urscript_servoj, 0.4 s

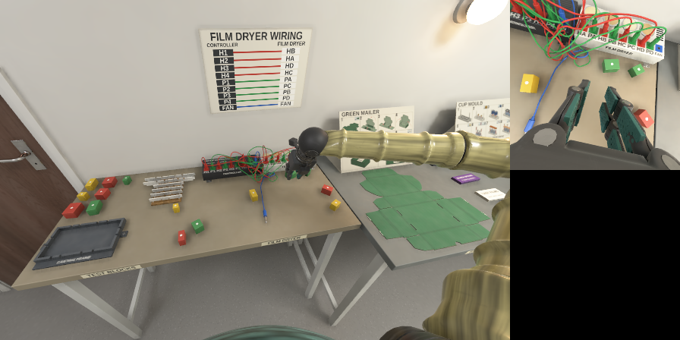R joints 118 71 63 128 69 73 70, 669 -351 129, 48 -8 -87, -17 -99 0, 29. Torso joints 603. Base. Head -17 38. Camera 133 -26 614, 75 -23 -61, -29 -96 0
servoj([2.0509, 1.2403, 1.0981, 2.2426, 1.2035, 1.2655, 1.2273])
rq_move(189)
set_torso([0.603])
set_base([0.000, 0.000, 0.0000])
set_head([-0.2945, 0.6618])

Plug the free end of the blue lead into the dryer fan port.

servoj([2.0350, 1.0752, 1.1106, 2.1413, 1.5492, 1.3464, 1.2426])
set_base([0.000, 0.000, 0.0002])
